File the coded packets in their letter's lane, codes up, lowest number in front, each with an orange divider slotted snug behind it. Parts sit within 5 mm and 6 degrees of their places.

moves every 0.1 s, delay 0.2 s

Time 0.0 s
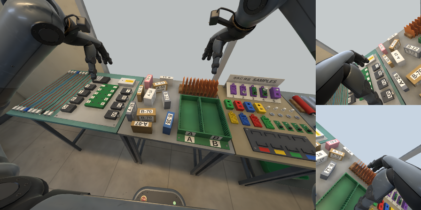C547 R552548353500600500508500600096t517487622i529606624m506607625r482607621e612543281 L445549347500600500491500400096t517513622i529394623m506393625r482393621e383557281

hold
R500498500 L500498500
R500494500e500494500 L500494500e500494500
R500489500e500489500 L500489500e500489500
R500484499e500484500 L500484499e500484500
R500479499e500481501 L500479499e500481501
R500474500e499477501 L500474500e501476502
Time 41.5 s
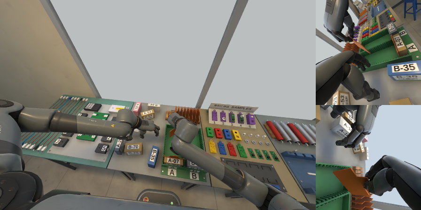C547 R529632334541586532442498582000t516540623i524553625m506553623r486543556e592614248 L485648330500600501402500480068t517496624i527411625m506411625r487459566e393553294

R512502480500514499500 L479503522500512501500e501503502
R513501479500514499500 L479504521500514500500e497517497
R520502472500519499500 L472508530500517501500
R529505464500524499500 L467512539500519501500
R537509462500526499500 L472515538500517500500
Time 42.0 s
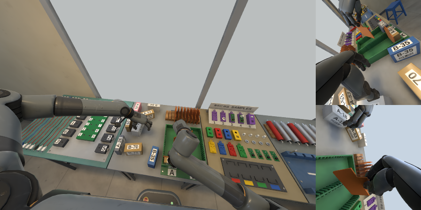C547 R540633319550585516474497597000t516540623i524553625m506553623r486543556e590617238 L470652347499600502400499509068t517495624i527411624m506411625r487459566e395554296

R540514463500525499500 L481517530500513500500
R529522468500519499500 L490511516500507500500
R515527474500513498500e502495477 L496504505
R505519485500507499500
hold
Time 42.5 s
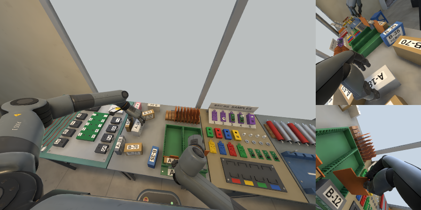C547 R554643302553585498508497600000t516540623i524553625m506553623r486543556e591616219 L463657358501600501403500525068t517495624i527411624m506411625r487459566e401564301

R500501500
Ri498479489
hold
hold
R497501497501499499500 L499511499
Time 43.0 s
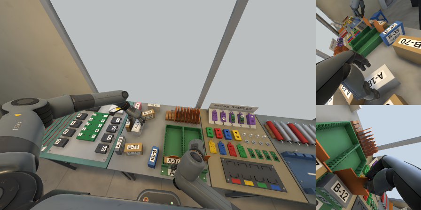C547 R554644301553585497510497599000t516540623i524553625m506553623r486543556e591615218 L463657358500600501403500525068t517495624i527411624m506411625r487459566e401564301

R494502495503499499500 L499523498
R495504497 L500525499
R498505499 L500520500e508510503
R500505500 L500511500500500500500
R501504499
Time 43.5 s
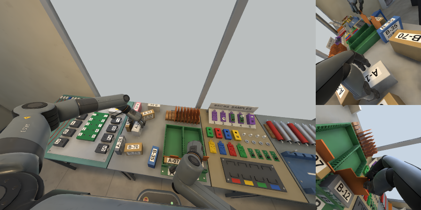C547 R552646300554584500509495599000t516540623i524553625m506553623r486543556e591615217 L463667357500600501403500525068t517495624i527411624m506411625r487459566e405570301

R502504499
R503504499
R502506500t507533483
R501507500
R500505500
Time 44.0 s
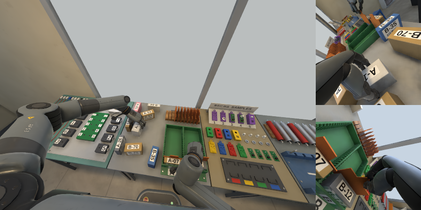C547 R553649300554584500509495599000t516540623i524553625m506553623r486543556e592615216 L462667357500600501403500525068t517495624i527411624m506411625r487459566e405570302

hold
hold
hold
R502503499501500503500 L500501500t500496500i499506500m500505500
R504506499501500505500
R504510499501500505500 L500501500t500496500m500505500
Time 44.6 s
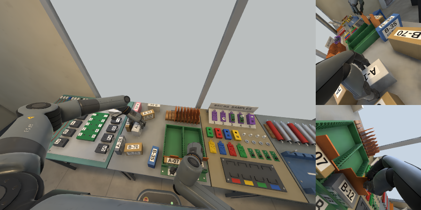C547 R553650300553585500509495599000t517540623i524553625m506553623r486543556e592614215 L462667357500600501403500525068t517495624i527411624m506411625r487459566e405570302

R502512499 L500501500t500496500i499505500m500505500
R501512499 Lt500496500i499505500m500505500
R500510500 L500501500t500496500i500501500m500505500
R499508501 Lt500496500i500498500m500505500
R499505500 Lt500501500i500501500m500501500
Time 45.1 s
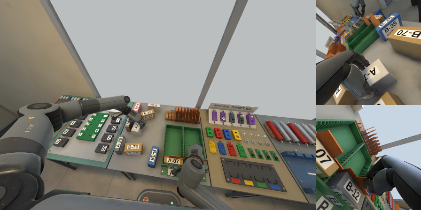C547 R554656299548588501510494599000t517540623i524553625m506553623r486543556e594613213 L462668357500600501403500525054t517489624i527419625m506419625r487459566e405571302

R500502500 Lt500496500i500504500m500502500
R500501500500500501500 Lt500490499i499507500m500504499r500500497
Lt500486499i499507500m500506499
R500500500
Rt505525488i499483492m500488493 L500496500t501486498i499507499m500508498r500500497
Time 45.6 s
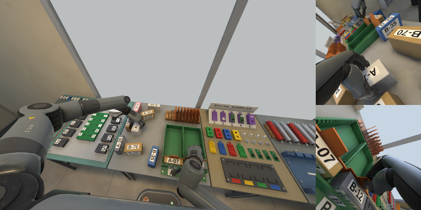C547 R554658300548588501510494599000t517540623i524553625m506553623r486543556e594613213 L462668357500600501403500525050t517487624i526421625m506421625r487459564e405571302

R500501500t502509497i500494498m500496498 L500478500
Rt500499500i500501500m500501500 L503458501500498500500r500500497
R500502499t500499500 L516449505500491501500r500500497e488467498
Rt500499500i500502500m500502500 L532452507500482503500e496465503
R501503500t500498500i500502500m500502500 L544464507500477505500m500507499r500499497e506467509
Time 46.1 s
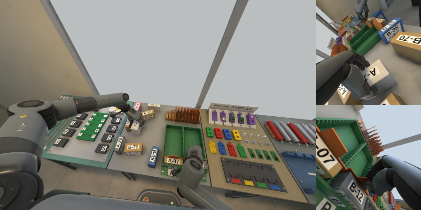C547 R554658300548588501510494599000t517538623i524555625m506555624r486543556e594613213 L465654358500600501402499519049t517487623i526422625m506422624r487459560e401562301

R501500501t500495500i501507500m500506500r500499502 L550476503500474505500e515470514
R502485506500498500500t500494500r500499505e499502500 L549483499499475504500e522469516
R503468512500495501500t500496501r500499505e509496509 L544487494499477503500r500499499e526469516
R503468523500491502500m500502501r500499505e516493519 L539491490499477503500e521482512
R505478538499485504500r500499505e519492525 L537494486498477503500e512504507
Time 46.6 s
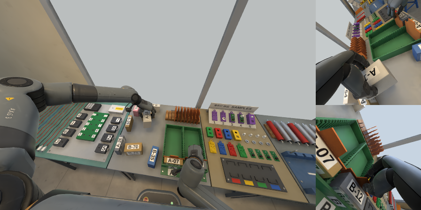C547 R554654301547588502508494600011t516533623i525561625m506560624r487542559e595612214 L487641359491600499403491479048t517487623i526422625m506422625r487458557e409544308

R505485547498480505500r500499505e520490527 L535496484498477504500e509516506
R503488552498477505500i500499500r500499504e522486531 L536497480498475504500
R501491552498475506500e522483534 L536497475497473503500
R499493551497474507500e521481536 L535499469497472503500
R497495549497473506500e518479539 L532500465497472503500
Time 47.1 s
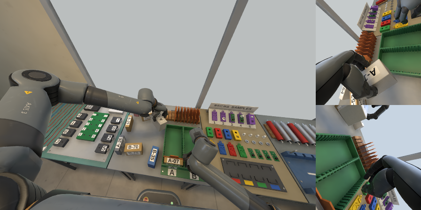C547 R556644324538591514474496596013t516532624i525562625m506561625r487541566e606606230 L507638349486599490422483439048t517487623i526422625m506422625r486457557e418550312

R495496549497473506500 L528502461496473502500
R493497548496474506500 L524506457495473502500
R490498548495474505500 L521511451495473502500
R488499548495474504500 L516517452496476501500e526522502
R486500549494474504500 L508529465497482501500
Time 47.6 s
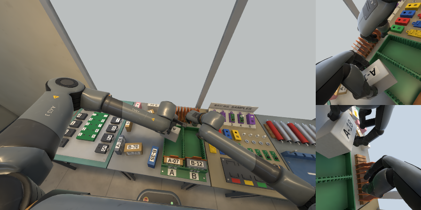C547 R551642353518596522427498569013t516532624i525561625m506561625r487540567e612594255 L523641325491596475468474409048t517487623i526422625m506422625r486457557e431560316

R483501549494474503500 L502533480497489501500
R479503548495476503500 L499520492498495500500
R476505545495478502500
R478509537496482501500
R481513529497486501500 Lt502486499i499507499
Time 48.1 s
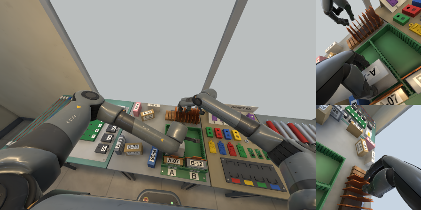C547 R540643380504599516404499529013t516532624i525561625m506561625r487540567e595585286 L526652314495595470486470406048t517487623i526422625m506422625r486457557e437569314

R487513519498490500500
R494507508499495500500
R501502501 L501499499
hold
R503500500
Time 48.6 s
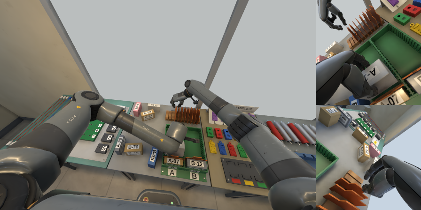C547 R534648388501599513401499513013t516532624i525561625m506561625r487540567e577581298 L526652314496595470486470406048t517487624i526422625m506422625r486457557e438569314

L500500500
hold
R499500500
R499501499 L500500500
R500508500501500499500 L499507498501501500500
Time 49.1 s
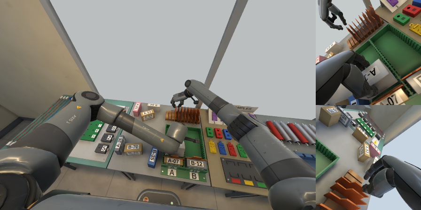C547 R534648389501599513401499514013t516532624i525561625m506561625r487540567e577581298 L526652314496595470486470406048t518487624i526422625m506422625r486458557e438569315

R500516501 L498516495502502501500
R499519501 L498521495501502501500
R496517501 L499522498e505508498
R497511501 L499522499
L500519499
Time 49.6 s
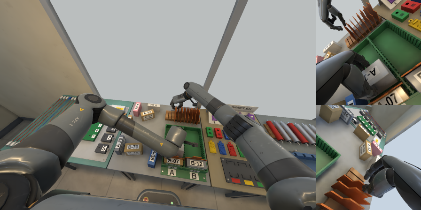C547 R534656389502599514401500514013t516532624i525561625m506561625r487540567e571583299 L525660313494596472484471406048t518487624i526422625m506422625r486457557e439573314

L500511499
L500503499
L500500499
hold
Rt500504500i500497500m500498500 L500501500t501489499i500506500m500506499
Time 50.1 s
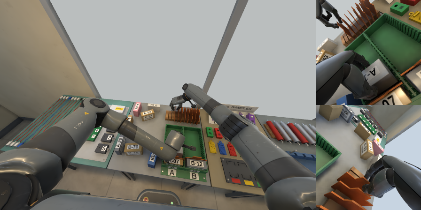C547 R533657389502599514401500514013t516532624i525561625m506561625r487540567e570583300 L525666313494596472484471406048t518487624i526422625m506422625r486457557e440576313

Rt500507500i499494500m500495500 Lt500496500i500502500m500502500
R501501499m500495500 L500501500t500501500i500499500m500499500
R502501500t500507500i499494500m500495500 L500502500t500501500i500498500m500498500
R502501500t500505500i500495500m500495500 Lt500501500i500498500m500498500
Rt501502499i500498499m500497500 Lt500501500i500497500m500497500
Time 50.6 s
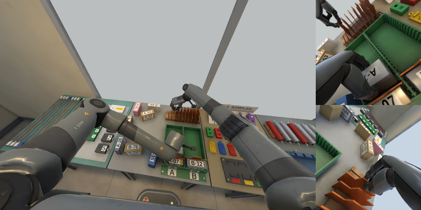C547 R534657389502599514401500514001t516538625i524555625m506556625r487540567e570583300 L525666313494596472484471406053t517490624i527421625m506421625r486457557e440576313

R501501500t502515494i499492496m500494496r500500499 L500497501t500504500i501495500m500494500r500500501
R501501500t504529486i499486493m500489493r500500497 L500483503t500505500i501494500m500493500r500501505
Rt506539478i498481490m500484489 L499467506m500495500
R500499500t506537480m500484491r500500497 L485461508501494500500r500501505e481477505
R500496500i498480491r500500497 L469463509502487499500t500499500r500501505e468477501
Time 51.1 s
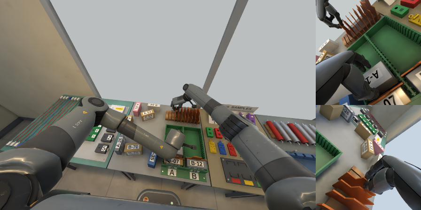C547 R534657389502599514401500514000t516541623i524554625m506554624r487540564e570583299 L525659314494596472484471406063t517494624i527415625m506414625r487458561e438573314

R498481498500502500500m500484491r500500497 L453475512503480500500r500501505e459483495
R495465495501505499500r500500497 L444488514504476500500e456490489
R490466486501510499500 L449496514504477501500e463494488
R484476476500516500500r500501497 L458498513503479501500e473496489
R481483470500519501500 L464500514503479501500e478497490
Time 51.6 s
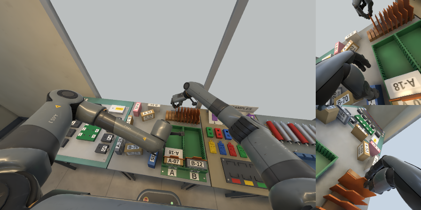C547 R532646386504599515402501522000t516541623i524554625m506554624r487540560e583583295 L502648321504597478518477404063t517494624i527414625m506414625r487460567e418565310

R480485465501522501500 L460501519504476502500
R481487462501525501500i498480490r500501498 L457502521504474503500
R482489460501526501500 L457502523504473503500
R485491460501526501500 L459503525504474503500e489498493
R489493461501527500500 L460504528504473503500e493497496
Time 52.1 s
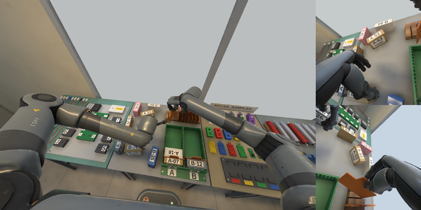C547 R522637365509599513423499564000t516541623i524554625m506554624r487542557e598590281 L478648334510599489563485424063t517493624i527414625m506414625r487460567e406564304

R493493462502527500500 L462504530503473504500
R496495461501527500500 L462506533502473504500
R497496460501526500500 L463507535502473504500
R499497459501526499500 L463510539502474505500
R502499456501527499500 L464513542502475505500e515507508
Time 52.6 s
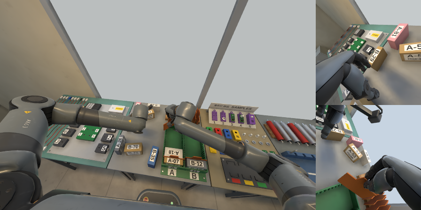C547 R520634343514599510464496593000t516541623i524554625m506554624r487542557e597602268 L457651352506600498594493465063t517493624i527414625m506414625r487460567e405565303

R506503453501527499500 L470517538502479504500
R508510453500525498500 L479518530501485503500
R506521460499520498500 L490512516501492502500
R501526472500513499500
R500518485500506499500 L500500500
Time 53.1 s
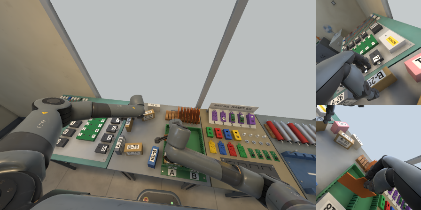C547 R523638321517598504504495600000t516541623i524554625m506554624r487542557e592612255 L445659367501600500600499494063t517493624i527414625m506414625r487460567e413570307

R500507495499502499500t508536480r500501500
R500502500
hold
hold
R500500499 L500501499i500501500m500501500
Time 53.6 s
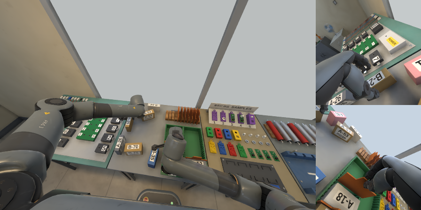C547 R523642318518598503510495599000t516541623i524554625m506554624r486543557e591614252 L445659367501600501600499493063t517493624i527414625m506414625r487460567e413570306

R498503496500502500500 L501509498499500500500t500495500i500505500m500505500
R497506493499503501500 L502518497t500490500
R497506495499502501500 L502520498499500500500i500505500m500505500
R499505498500501500500 L500516499t500496500i500505500m500505500
R500505499 L500509500t500502500i500501500m500501500
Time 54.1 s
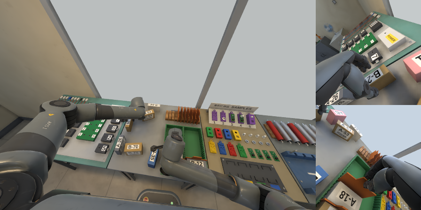C547 R522645316517598501513496599000t516541623i524554625m506554624r486543557e590615251 L445666367501600500600499494050t517485624i527419625m506419625r487460567e416574307

R500505499 Lt500498500i500502500m500503500r500500499
R502505499 Lt500499500i500502500m500502500r500501500
R504505499 Lt500497500i500502500r500501500
R503506500 Lt500492499i500505500m500505499r500500498
R500506500 Lt499499500i500501500m500501500r500499500
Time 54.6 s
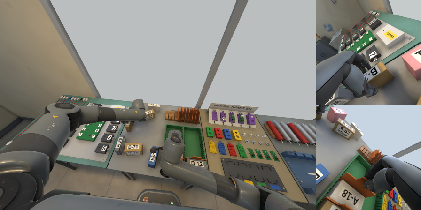C547 R523647315518598501513496599000t516541623i524554625m506554624r486543557e591615249 L445667367501600500600499493046t517484624i526422625m506422625r487460566e416575307

R499504500
hold
Lt500502500m500499500r500500501
hold
R501500500500500501500 Lt500497500i500503500m500503500
R503503500501500503500 Lt500495500i500505500m500505500
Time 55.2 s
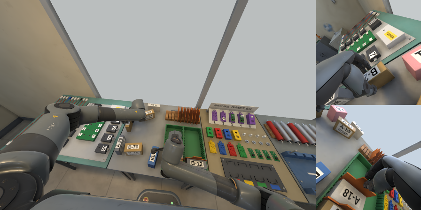C547 R523649316517598502513496599000t516541623i524554625m506554624r486543557e590615249 L445667367501600500600499493044t517483624i526423625m506423625r487459567e416575307

R505507500501501505500 L500501499t500495500m500505500
R504511499501501505500 L501502499t500495500i500505500m500505500
R502512499500500503500e507496495 Lt500495500i500505500m500505500
R501513499 L500501500t500495500i500505500m500505500
R500511500500500501500 Lt500495500i499505500m500505500
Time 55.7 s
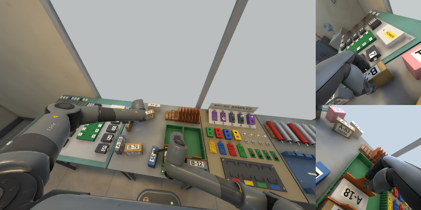C547 R524654316511599502514496599000t516541623i524554625m506554624r486543557e594614245 L445668367501600500600499493029t517476624i526431625m506431625r487459567e417576307

R500509500 L500501500t500499500i500501500m500501500
R500505500 Lt501494498i500503499m500502499r500500499
R500502500 L501500500t501489497i500505498m500504498r500500497
R500501500 Lt501486496i500506498m500506497
Lr500500497
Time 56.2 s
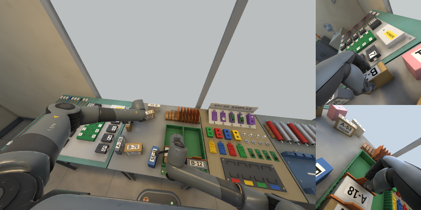C547 R524657316510599502515496599000t516541623i524554625m506554624r486543557e594614245 L445668367501600500600499493026t517474623i525432624m506432625r487459565e417576307

Li499507499m500507498r500500497
Rt506528487i499484493m500488494 Lr500500497
R500502500t502510497i500494498m500496498 Lr500500497
Rt500499500i500501500m500501500
R500503500t500499500i500501500 Lr500500497
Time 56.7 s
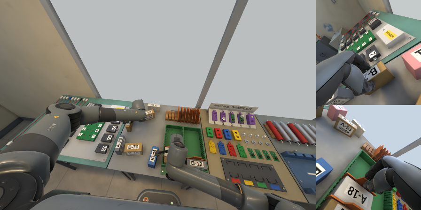C547 R524657316510599502515496599000t516540624i524554625m506555624r486543557e594614245 L445668367501600500600499493025t517474623i525433625m506433625r487459561e417576307

Rt500499500i500502500m500502500 L500496500
R501503500t500499500i500502500m500502500 L500479500
R501498501t500494500i501506500m500506500r500499502 L503460499500501500500m500506498r500499498e487477502
R506481504500497499500t501493499m500506500r500499505 L517455493500506499500e488475502
R513463510500493498500m500504500r500499505 L533461485499511498500e494482502
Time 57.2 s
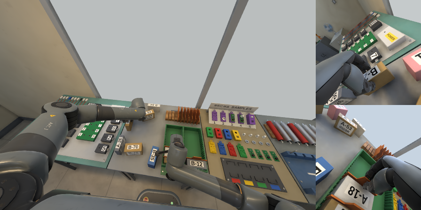C547 R524657316510599502514497599007t516536624i525559625m506559624r486542557e594614244 L447657366501600500600499492025t516474623i525433625m506433625r487459557e414571307

R527464521499485496500t501498500m500501501r500499505 L545469480499515498500r500498499e501487504
R538474531499478494500m500499500r500499505 L551475478499518497500e506490506
R538482536500475493500m500499500r500499504 L554480477499520497500e510493507
R533486537500474493500r500499503 L555483477498521496500e513496507
R527488538501474494500 L554485476498522496500e516496508
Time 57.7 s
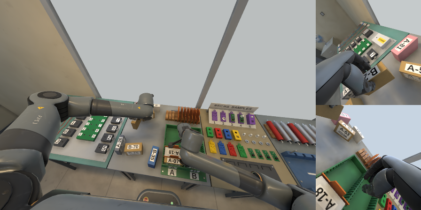C547 R538642328518598506483497598013t517532624i525562625m506561624r487541565e609599250 L469643356505600498593495464025t516474623i525433625m506433625r486457556e414563309

R522490539502474494500 L553485476498523496500
R517493540503474494500r500500501 L554487476497524496500
R513494541503474494500 L555488476496525496500
R508497542504474494500 L555490476496525496500e525498508
R504499543505474495500 L555492475496525497500e529497508
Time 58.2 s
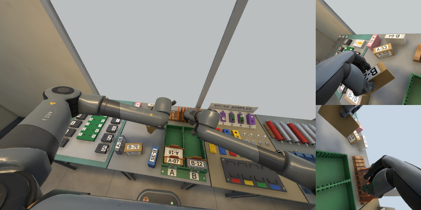C547 R550638350524595521437499578013t517532624i525562625m506561624r487540567e617582259 L500635342509599490568486428025t516474623i525433625m506433625r486457556e425563314

R498501544505474496500 L555493474496525497500e533498507
R493504545505474496500 L555495475496524497500e534499505
R487509546506473496500 L555497474496523497500e537501503
R483515545506474497500 L555500473496522498500e539502501
R483523537505478498500 L553506473496521498500e541504498
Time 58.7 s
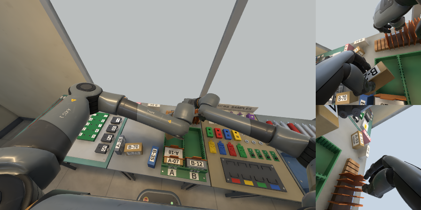C547 R546641378515589543406499534013t517532624i525562625m506561624r487540567e611574278 L533632326505597478523477406025t516474623i525433625m506433625r486457556e444562317

R485527525504483499500 L552511473497520499500
R491518511503490499500 L545523472497519499500
R497506502 L537534473497517499500
L521540479498512499500
R499500498 L506539487499507499500
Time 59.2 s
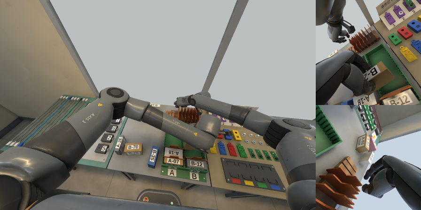C547 R541649388507586550401500514013t517532624i525562625m506561624r487540567e599575289 L556642312497596471491471405025t516474623i525433625m506433625r486457556e465567313

L498525495499503499500e502508497
L497509500e500501500
hold
hold
hold
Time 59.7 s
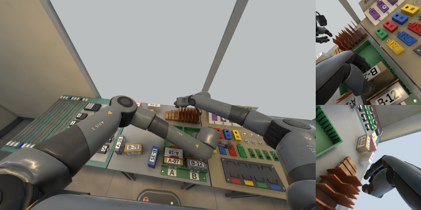C547 R541649388507586550401500514013t517532624i525562625m506561624r487540567e599575289 L557653309496595470485470406025t516474623i525433625m506433625r486457556e468572311

hold
R497508499499500500500 L500509499501500500500
R495516498499500501500 L500518498501500499500
R496520497 L500522498501500499500
R499518499 L499522498
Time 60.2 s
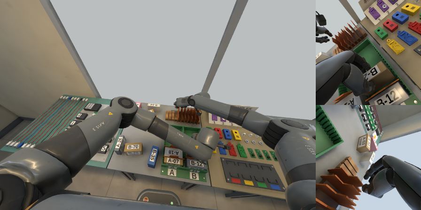C547 R540653387506587549401499514013t517532624i525562625m506561624r487540567e598577289 L557658309497596471485471406025t516474623i525433625m506433625r486457556e468574310

R499511499 L499521498t502488498
L499519499
L500510500
L500503499
hold
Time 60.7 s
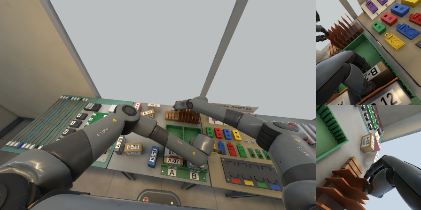C547 R539657387506587549401499514013t517532624i525562625m506561624r487540567e596579289 L557667308497596472485471405025t517474624i525433625m506433624r486457556e470579307

hold
R501501500t500503500i500496500m500498500 L500502500t501490498i500505499m500504499
R502501500t500506500i499494500m500495500 Lt500497500i500502500m500501500
R502501500i499493500 L500503499t500501500i500499500m500499500
R502501500t500505500i499493499m500495500 Lt500501500i500498500m500498500
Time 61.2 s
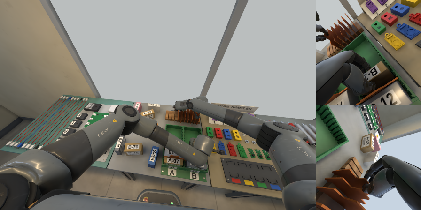C547 R540657387506587549401499514008t517534624i525559625m506560624r487540567e596579289 L557667308497596472484471405026t517475624i525433625m506433624r486457556e470580307

R502501500t500505500i499494499m500495500 L500501500t500501500i500498500m500498500
R502501500t500500499i500498499m500495500 L500496501t500502500i500497500m500497500
R501500499t501508497i500495498m500498498 L500481503t500505500i501494500m500495500r500501502e498487506
Rt503522490i499489495m500492495r500500497 L499467504500501500500t500510500i501489500m500489500r500502505e495480510
R500500500t505535482i499483492m500487491 L493462495501508500500t500512500i501488500m500488500r500503506e487478513
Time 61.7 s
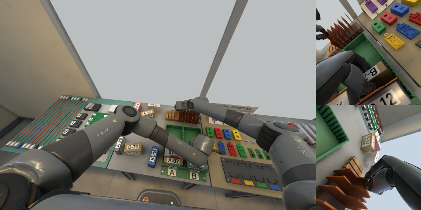C547 R541658387506587549401499514000t517538624i524554625m506554624r487540567e596580289 L557662309497596472484471405035t516479624i526427625m506428625r486457557e469578308

Rt506537480i498480491m500485491r500500497 L484463483503515500500t500509500r500502507e478476515
Rr500500497 L475473474503521499500r500501505
R499495499t506535481r500500497 L469485471504525499500r500500504
R497479497500502500500i498480490r500500497 L467494473504526498500
R495464494500505500500r500500497 L468497478503525498500e470486506
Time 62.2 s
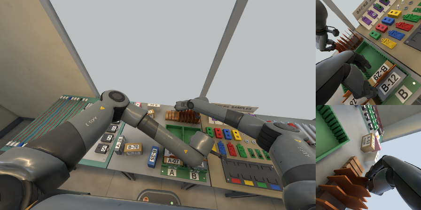C547 R540656387506587549401499514000t516540623i524553625m506554623r487540562e597579289 L545648298490598480452478415056t516490624i527417625m506417625r487460566e457567315

R490467485500509499500 L473498484502522498500r500500501e474486504
R484477475500513500500r500501497 L477499489502518498500e477490502
R481484470501515501500 L479500492502515499500e480492501
R482485465501518500500 L476501493502518498500e474490500
R483484457501523500500t507535481r500501499 L470501495502523497500e466486498
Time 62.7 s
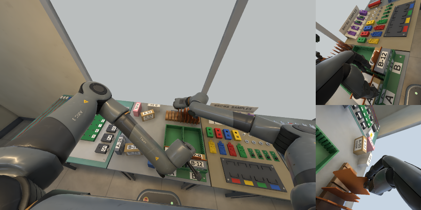C547 R534642375516587547406499535000t516540623i524553625m506554623r487541558e605578282 L531647291488599490423484438056t516490624i527417625m506417625r487460567e443561317

R487484453502527500500 L464502497502525496500e458484495
R493485452502528500500 L462503500501526496500e458482492
R500487453502528499500 L463504505501526496500e462480490
R507490454501529499500 L463506511501526496500
R514493456501528499500 L463508516500526496500
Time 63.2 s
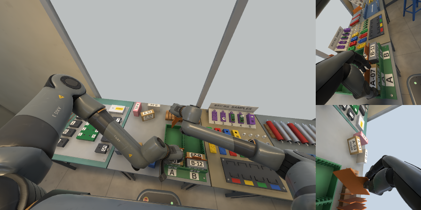C547 R531634352535586537430497572000t516540623i524553625m506554623r487542557e606593268 L514648292492600498403492476056t516490624i527417625m506417625r487460567e422551314

R518496457501528499500 L463510521500526496500
R523499457500528499500 L466514523499524496500
R528501458500528499500 L471519524499520496500
R533507458500528499500 L481516518499514498500
R537515457499527498500 L492507508
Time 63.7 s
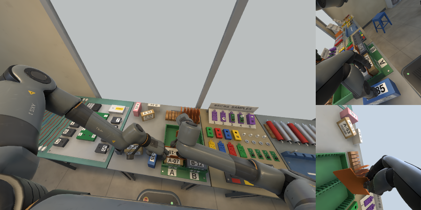C547 R543631329549586516475495597000t516540623i524553625m506554623r487542557e605602256 L496655302500600500402500521056t516490624i527417625m506417625r487460567e411544309

R530525461499523498500
R515533468500517498500e496509478 L501500499
R504528480499510499500
R500514492
hold
